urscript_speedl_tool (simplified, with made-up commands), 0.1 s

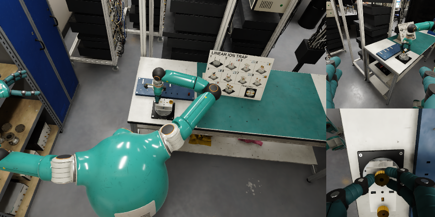R 25 1147 836, 0 100 0, 8 0 100, 16, tips 0 -17 145, 12 15 146, -12 16 147. L -562 822 667, 71 34 61, 66 -2 -75, 126, tips 0 75 145, 12 -74 147, -12 -74 147. Base. Camera 1272, 4 83 56, 100 -5 0

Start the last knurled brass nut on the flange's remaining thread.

right: speedl(in_tool([-0.009, -0.003, 0.016, 0.00, 0.00, 0.00]), a=5)
right: rq_move(253)
right: set_thumb([0.000, 0.000, 0.000])
right: set_index([0.000, 0.000, 0.000])
right: set_middle([0.000, 0.000, 0.000])
left: speedl(in_tool([0.000, 0.000, 0.000, 0.00, 0.00, 0.00]), a=5)
left: rq_move(0)
left: set_thumb([0.000, 0.000, 0.000])
left: set_index([0.000, 0.000, 0.000])
left: set_middle([0.000, 0.000, 0.000])
set_base([0.000, 0.000, 0.00])
